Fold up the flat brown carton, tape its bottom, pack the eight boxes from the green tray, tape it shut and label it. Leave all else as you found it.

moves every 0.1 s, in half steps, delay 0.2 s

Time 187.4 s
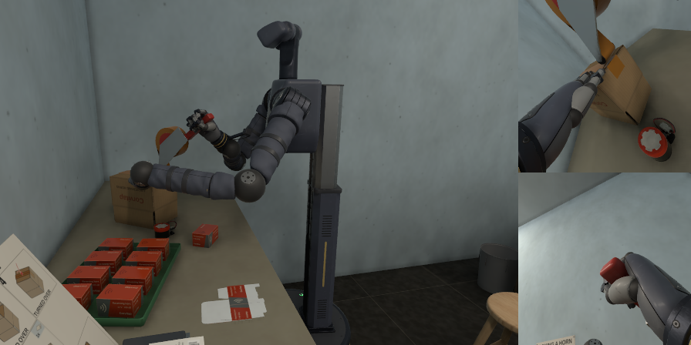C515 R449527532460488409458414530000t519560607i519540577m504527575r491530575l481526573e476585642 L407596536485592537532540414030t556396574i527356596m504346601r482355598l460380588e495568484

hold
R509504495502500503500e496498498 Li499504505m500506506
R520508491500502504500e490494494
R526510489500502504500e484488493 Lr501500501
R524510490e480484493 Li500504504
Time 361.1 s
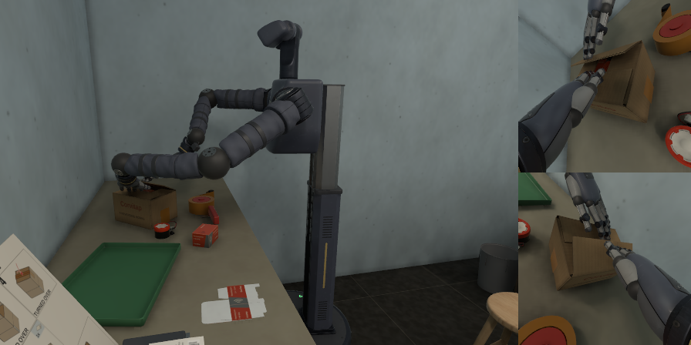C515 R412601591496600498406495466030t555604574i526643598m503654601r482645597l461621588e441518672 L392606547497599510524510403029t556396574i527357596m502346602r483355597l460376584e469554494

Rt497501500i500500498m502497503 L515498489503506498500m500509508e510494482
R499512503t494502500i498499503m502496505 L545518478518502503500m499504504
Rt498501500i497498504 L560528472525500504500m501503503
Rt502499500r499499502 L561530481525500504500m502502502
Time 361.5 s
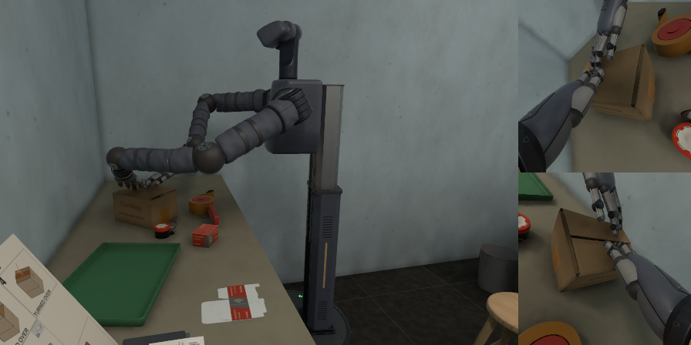C515 R411606590494600497406494465032t555604574i530645593m504657597r483646596l461621588e441521671 L391603548498600510519510402026t556396574i527357596m503353608r483356597l460376584e467551494

Rm502494507r500498502 L553532504525500504500m502501501
Rm503493508r500499502 L545532525523500503500m503500500
Rr500499500 L538534533520500502500m503500500
Ri499499501m503493508r500499501 L529538529520498502500m503502502
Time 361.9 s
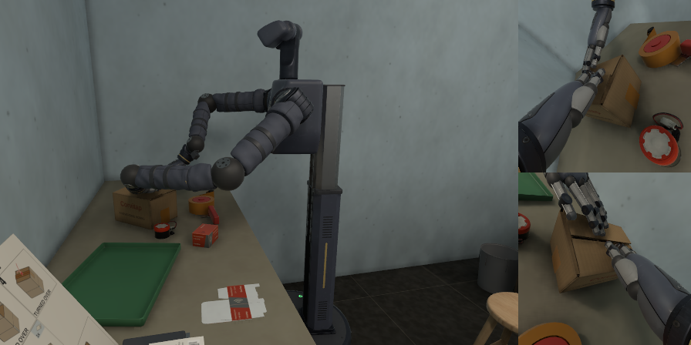C515 R411606589494600498406493465031t555604574i527644596m503656598r482645597l461621588e441521671 L405609546493595532518532407027t556396574i527357596m502351607r483356597l460376584e484563485

Rr500498502 L516542519518496503500m501501501r500501501
Rm503492509 L509542511511496503500r501501502
Ri499499502 L504530507m502501501r502501502
Rm503491510 Li500501501m502502503l500501501
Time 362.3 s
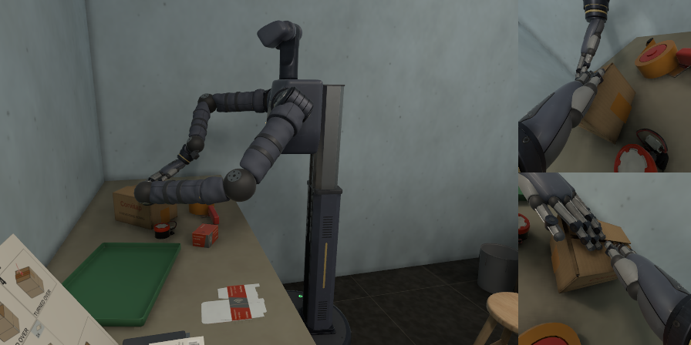C515 R411606589494600498407493465031t555604574i527643597m504656599r482645597l461621588e441521671 L410615552489588546520547414029t556396574i527357596m504347603r481353594l460376584e490570487

Ri500500501 Li500501502r503504505
R504512502m503490510 Li500503504m501503503l500501501
Ri500498502m504490510r499499501 Li500503504m501504504r502504505l500501501
Ri500497503m504490511 Li500502503m501504504r502504505l500502502
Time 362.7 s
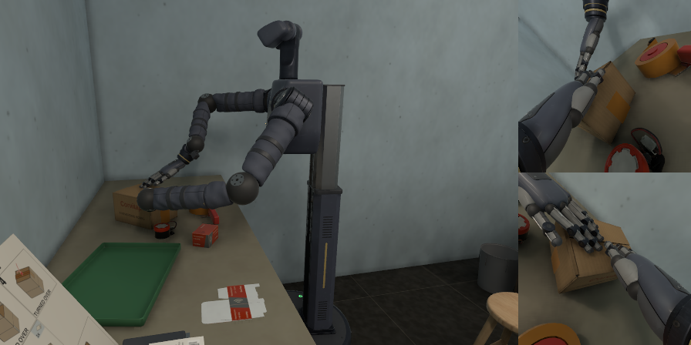C515 R411605590493600498407493465031t555604574i526644597m504655600r483645598l461621588e441521671 L410616553488587547520549415031t556396574i527355595m505345601r482353595l460375583e490571488

R516484495 L502514499494502497500m501504505r502504505l501502502
R534440483503498489500i500501499 Lm501503503l501502502
R548416467505498488500m502493507r500501500e495436480 Lm500504503r502503503
R563418456507496484500m498504496r501501499e493432460 Lm500503502r502502502l500502502e495494499
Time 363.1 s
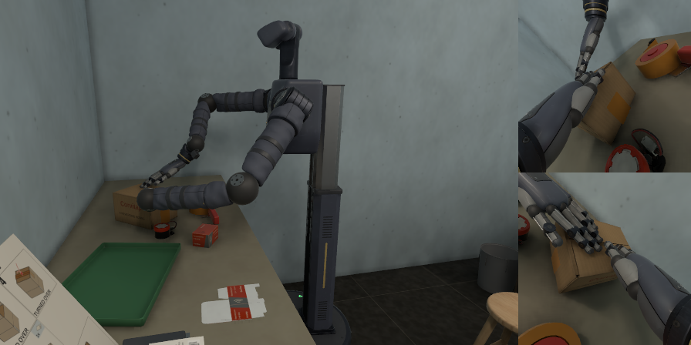C515 R412604589494600498406494465028t555604574i526641600m506652604r482644598l460621588e441520671 L410616553488587548520549415030t556396574i527356596m505346602r482354597l460377584e490571488

R577446446508496482500i500500499m497506493e491456445 Lm500504503r502503503l500503503
R587478435508496482500i500500499m497507493e489480425 L502516499i501502502m500503501
R592500432508494482500i500500499m499504496l500502497e490498416 Lm500503502
R594504431509494483500e494506411 Li501502503m500501499l501503503
